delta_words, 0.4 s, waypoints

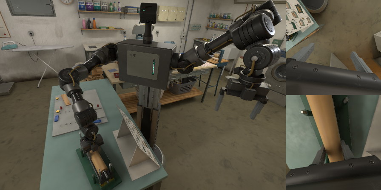R -249 734 517, 0 100 0, 79 0 62, 43. L 362 311 419, 0 100 0, 94 0 -35, 110. Base. Camera 1668, 2 52 85, 100 -5 0

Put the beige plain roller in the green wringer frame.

R down 1 open 15 L right 0 B500500500
